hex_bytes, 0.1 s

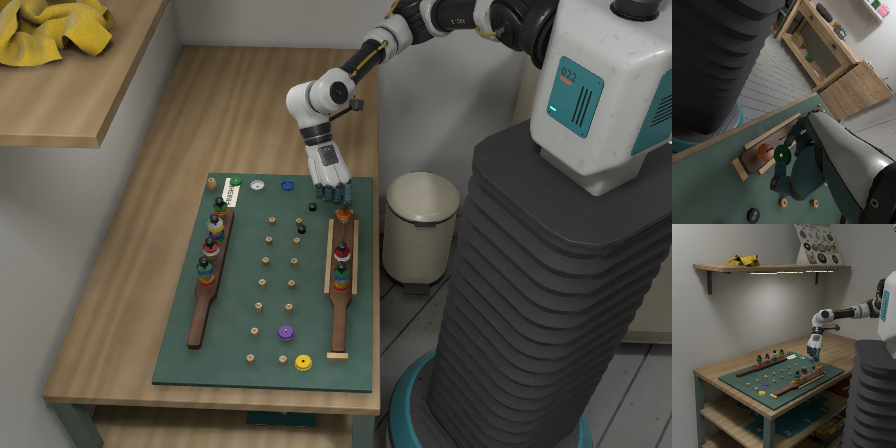R 3 954 1015, 0 100 0, 43 0 -90, 15, tips 17 26 107, 17 66 108, 7 45 64, -10 42 57, -22 41 51. Base. Camera 1048, 0 71 70, 100 0 0

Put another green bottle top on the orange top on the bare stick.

82F81081B8097F17B8FFF800800800800800800800800800800800800800800800800800800
